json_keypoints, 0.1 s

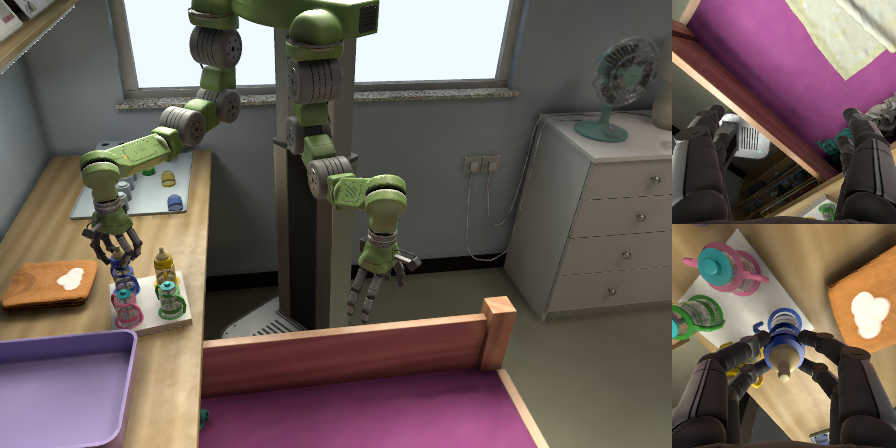R 549 -34 134, 0 0 -100, 43 -90 0, 30, tips 19 -22 146, 18 24 146, -18 23 146, -18 -24 146. L 253 569 194, 0 0 -100, 99 13 0, 126, tips 18 74 147, 18 -74 147, -18 -74 147, -18 74 147. Base. Camera 1008 1120 977, -62 -56 -54, -68 73 3
{"right": {"points": [548.3, -33.9, 253.6, 537.8, -12.1, 133.5, 559.2, -56.8, 133.7], "thumb": [18.7, -22.0, 146.1], "index": [18.4, 23.6, 146.1], "middle": [-18.4, 23.3, 146.1], "ring": [-18.4, -23.7, 146.0]}, "left": {"points": [253.2, 569.1, 313.6, 325.5, 578.7, 193.5, 180.7, 559.7, 193.6], "thumb": [18.4, 74.0, 146.6], "index": [18.4, -74.1, 146.5], "middle": [-18.4, -74.1, 146.5], "ring": [-18.4, 74.1, 146.5]}, "base": [0.0, 0.0, 0.000]}

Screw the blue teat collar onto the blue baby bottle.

{"right": {"points": [548.7, -33.6, 253.9, 539.2, -19.9, 133.8, 558.6, -48.6, 134.0], "thumb": [18.3, -11.7, 142.6], "index": [19.4, 8.6, 141.1], "middle": [-17.4, 9.2, 142.0], "ring": [-17.4, -7.8, 141.0]}, "left": {"points": [253.3, 568.9, 313.6, 325.6, 578.6, 193.5, 180.8, 559.6, 193.6]}, "base": [-0.1, 0.0, 0.000]}
